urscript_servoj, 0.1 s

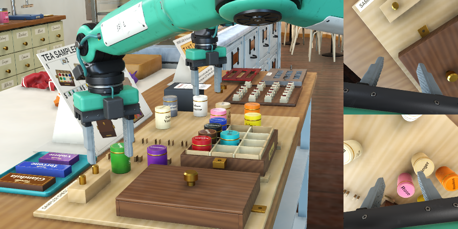R joints 98 46 -104 97 -85 80 -85, 611 -255 121, -1 1 -100, -71 -71 0, 61. L joints 110 48 -123 90 104 -73 -10, 641 349 130, 0 -1 -100, -70 -71 1, 63. Torso joints 557. Base. Camera 231 1196 451, 31 -92 -26, -95 -31 -3
servoj([1.7036, 0.8069, -1.8189, 1.7006, -1.4895, 1.4049, -1.4824]) # right
rq_move(113) # right
servoj([1.9285, 0.8461, -2.1502, 1.5623, 1.8237, -1.2662, -0.1700]) # left
rq_move(109) # left
set_torso([0.557])
set_base([0.000, 0.000, 0.0000])

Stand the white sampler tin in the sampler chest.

servoj([1.6928, 0.8545, -1.8107, 1.5972, -1.4891, 1.4203, -1.6298]) # right
